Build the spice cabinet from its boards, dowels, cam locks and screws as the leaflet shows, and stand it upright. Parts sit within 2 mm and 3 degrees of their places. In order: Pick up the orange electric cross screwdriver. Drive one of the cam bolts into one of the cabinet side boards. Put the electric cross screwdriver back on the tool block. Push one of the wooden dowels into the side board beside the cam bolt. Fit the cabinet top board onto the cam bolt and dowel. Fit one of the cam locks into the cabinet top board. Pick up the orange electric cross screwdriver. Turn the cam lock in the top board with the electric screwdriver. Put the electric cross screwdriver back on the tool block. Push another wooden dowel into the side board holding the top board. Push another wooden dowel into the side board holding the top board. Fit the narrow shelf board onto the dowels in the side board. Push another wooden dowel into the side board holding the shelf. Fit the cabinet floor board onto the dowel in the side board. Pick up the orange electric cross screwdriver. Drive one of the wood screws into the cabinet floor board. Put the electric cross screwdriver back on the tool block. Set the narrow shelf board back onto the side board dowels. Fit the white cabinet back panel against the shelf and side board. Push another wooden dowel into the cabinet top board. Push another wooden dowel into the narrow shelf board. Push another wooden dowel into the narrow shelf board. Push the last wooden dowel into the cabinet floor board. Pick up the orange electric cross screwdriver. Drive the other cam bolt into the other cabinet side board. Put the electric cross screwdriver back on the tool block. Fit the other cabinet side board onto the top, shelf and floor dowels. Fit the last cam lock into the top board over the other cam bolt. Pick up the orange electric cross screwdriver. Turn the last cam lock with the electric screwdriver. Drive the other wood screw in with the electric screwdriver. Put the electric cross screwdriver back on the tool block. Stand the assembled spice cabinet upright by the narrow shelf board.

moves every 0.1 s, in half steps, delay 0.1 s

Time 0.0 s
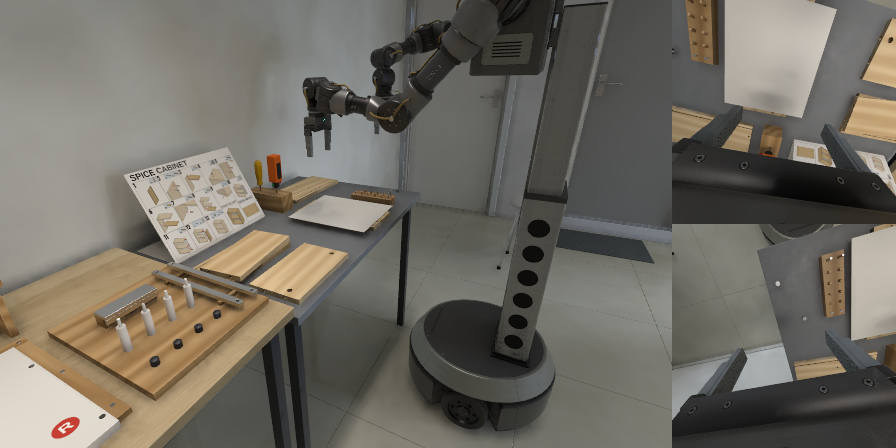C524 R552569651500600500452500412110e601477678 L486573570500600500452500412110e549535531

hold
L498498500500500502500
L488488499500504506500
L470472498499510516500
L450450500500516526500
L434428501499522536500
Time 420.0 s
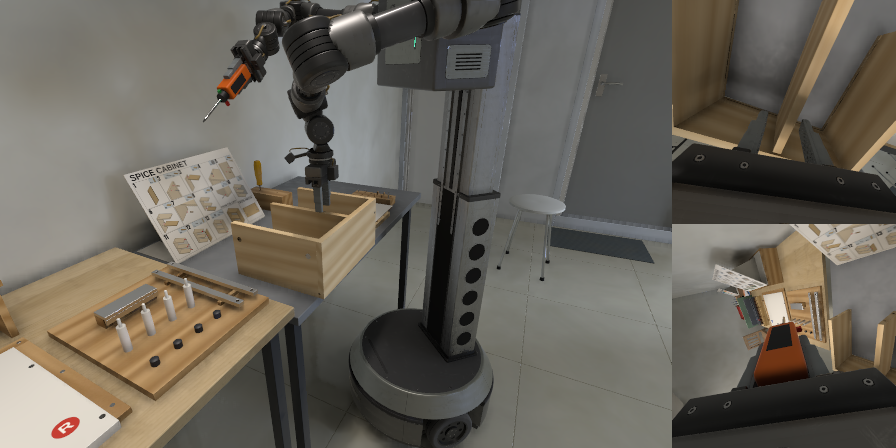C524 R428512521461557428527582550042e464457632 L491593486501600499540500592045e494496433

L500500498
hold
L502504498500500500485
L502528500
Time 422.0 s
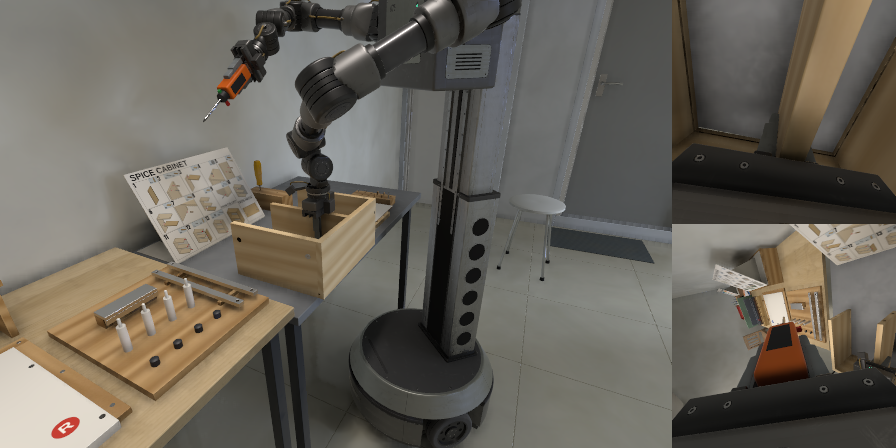C524 R428512521461557428527582550042e464457632 L489618489500600500546500589016e499513440

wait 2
L500496498
L498482500500500502500
L498464500502500506500
L498450500507500515500
L500448502512500523500
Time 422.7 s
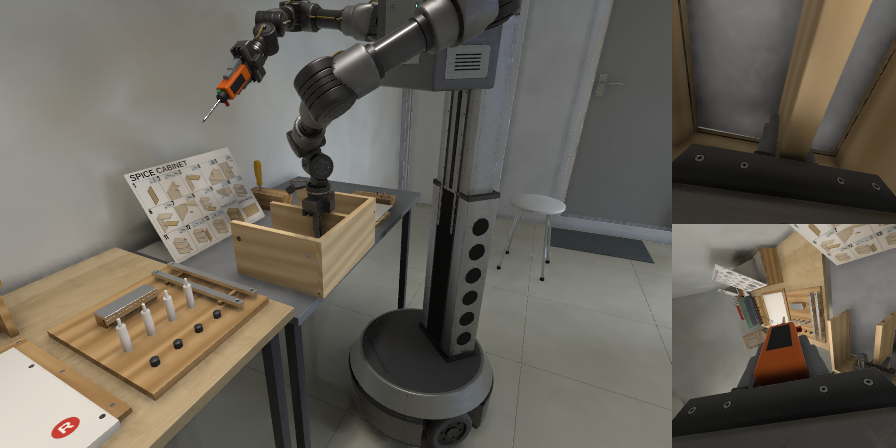C524 R428512521461557428527582550042e464457632 L488616489498600501546500589016e498512438

L504442504516500527500e510478445
L502446502516500531500e516484443
L500454500517500533500e524494440
L504466502518502531500e533506439
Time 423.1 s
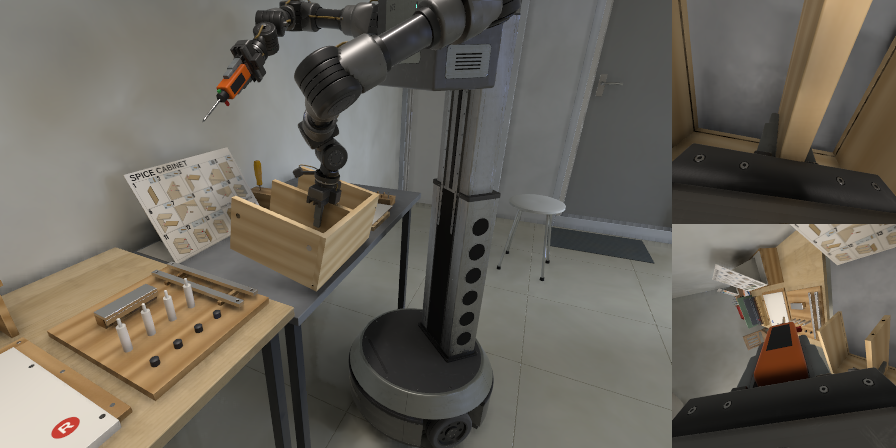C524 R428512521461557428527582550042e464457632 L488607489477597512546500589016e501508426

L502466502518502531500e539510439
L504470502516500531500e548522440
L506474502516498531500e564542445
L506476504518500531500e580560448
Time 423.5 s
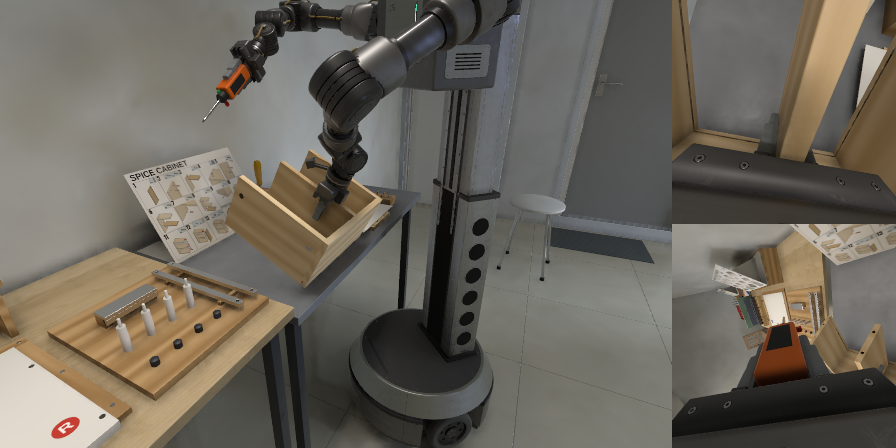C524 R428512521461557428527582550042e464457632 L487601489455586524547500588016e510512412

L504480500519500533500e593574459
L504482500519500533500e602584474
L504486498519498533500e605582488
L502486500519498535500e590570501
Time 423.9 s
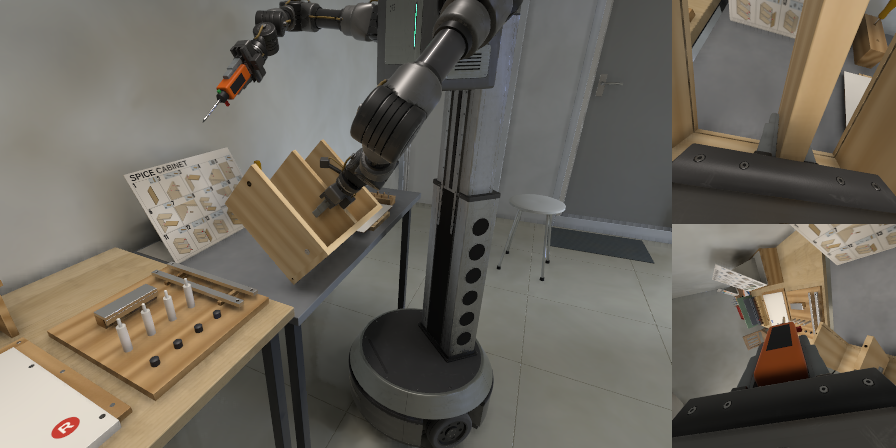C524 R428512521461557428527582550042e464457632 L487599490436569535548500588016e528527403

L502490502519498537500e571558513
L500492504519498537500
L500496504519500535500
L500498504517500535500
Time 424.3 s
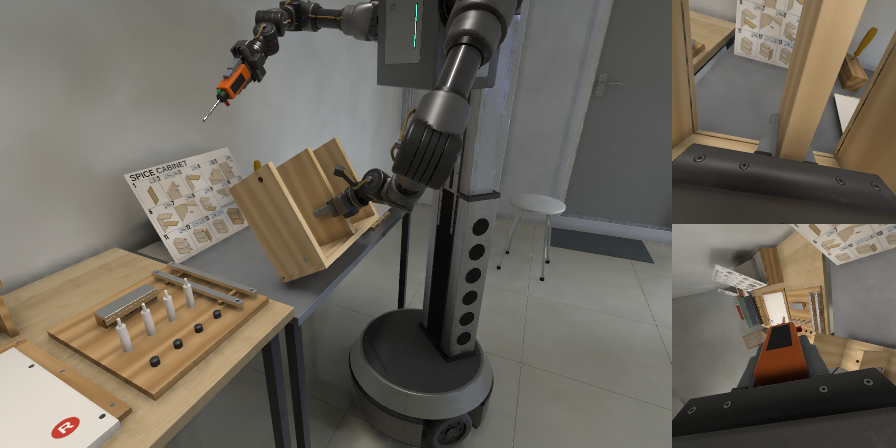C524 R428512521461557428527582550042e464457632 L487599489421545542547499588016e544539404

L500502504517500537500
L502506506519500537500
L502508506519500537500
L502508506517498535500e549554568
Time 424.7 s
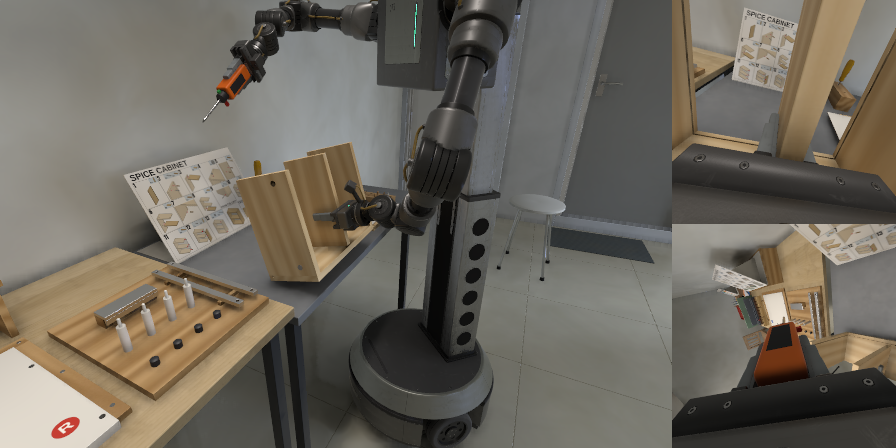C524 R428512521461557428527582550042e464457632 L486601489414518547548499588016e551547411

L502504504510498523500e540538551
hold
hold
L504490504500502504500
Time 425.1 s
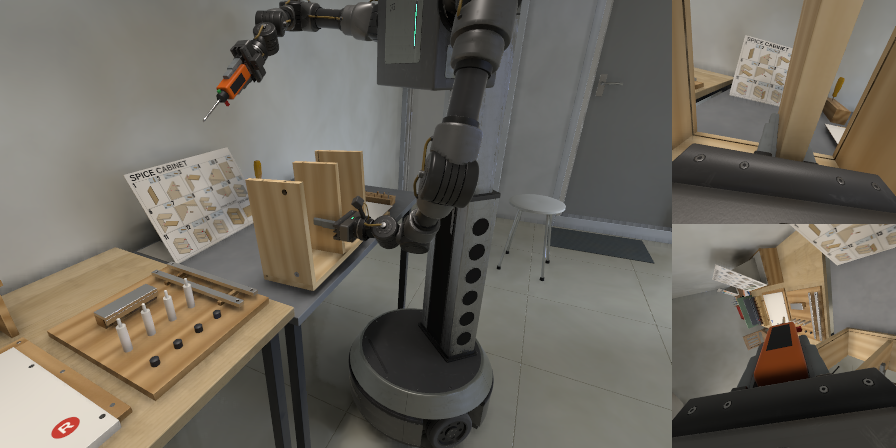C524 R428512521461557428527582550042e464457632 L486604489412501547547499588016e558555421

L502490502500502506500
hold
hold
hold
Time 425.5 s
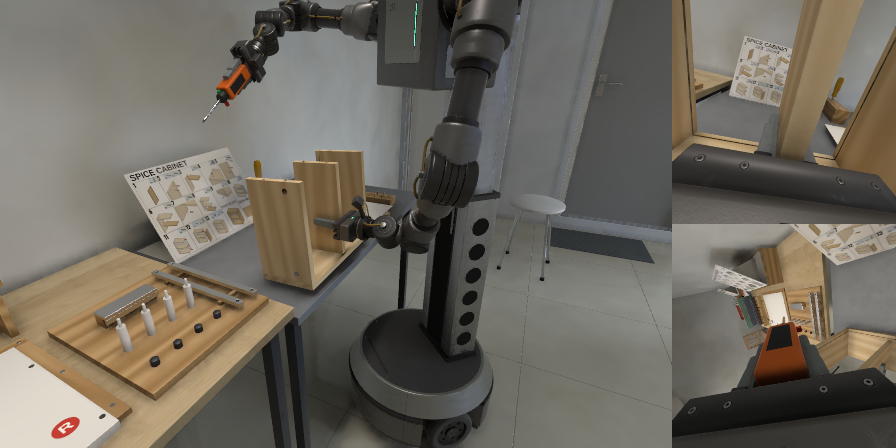C524 R428512521461557428527582550042e464457632 L486603489412501547547499588016e558554421

L502492502500500504500
R505502508502500500500 L502494502500500506500
R509528537512500495500 L502506504503500510500
R513556571521500488500 L504518506503498514500
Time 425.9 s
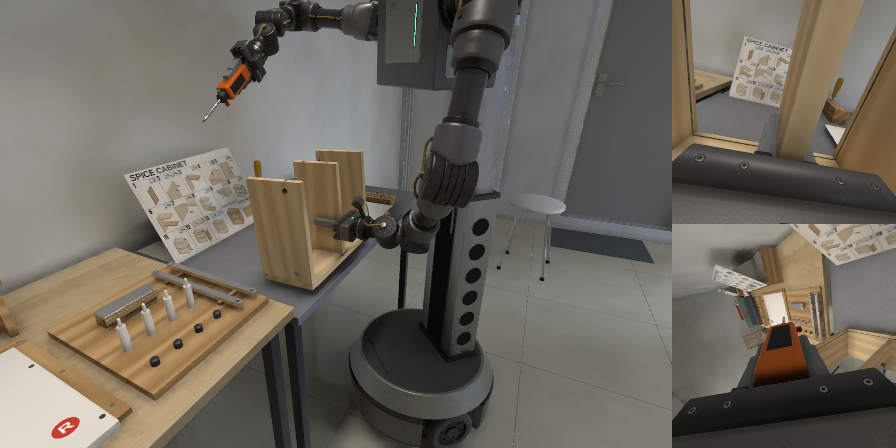C524 R428512521461557428527582550042e464457632 L487603490412500547547499588016e559555422

R515570589527500486500 L504520506501498510500
R515570593529500486500 L504520504498498502529
R514560577525498488500 L502510502
R511550561521498488500e509496509
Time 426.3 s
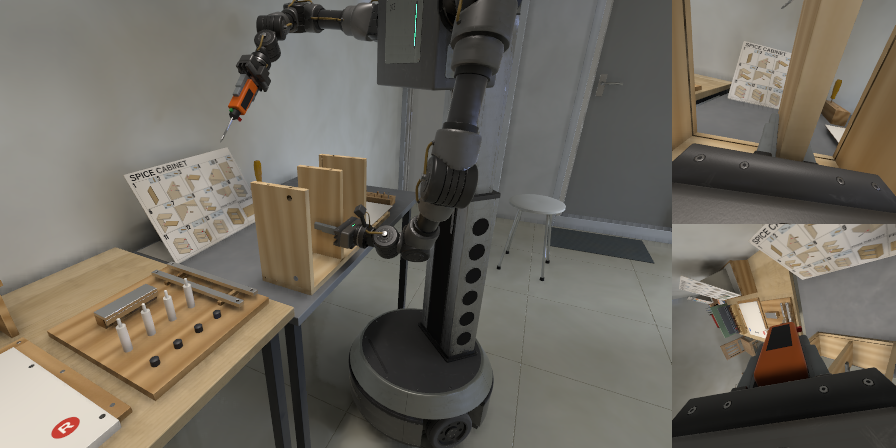C524 R430526537467573439534569564042e468458637 L487607490412494547547500588020e562559430

R506546554519500491500
R506542552517500491500
R508542556517500491500 L502502498500500500500
R508542558517500491500
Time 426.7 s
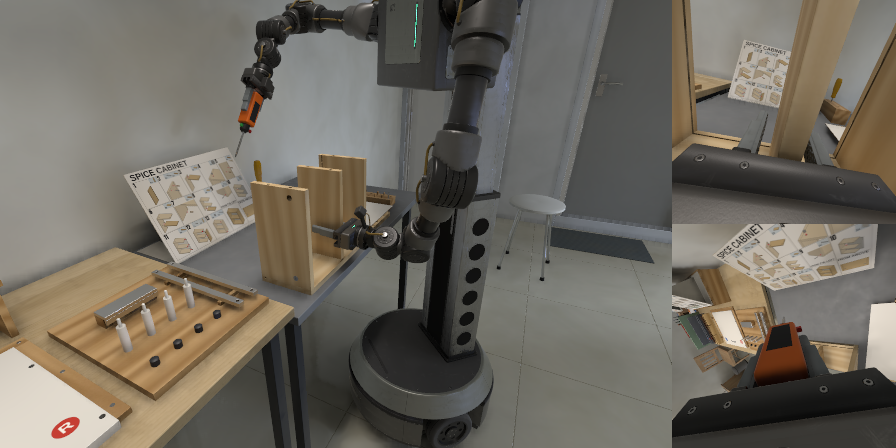C524 R432536549474583450538556573042e469458640 L487608490412494547547501588045e562559431

R508542556517500491500
R508542554517500491500 L508500497
R508542554517500491500 L539504479e533500481
R508542556519498491500 L575506460e566498465
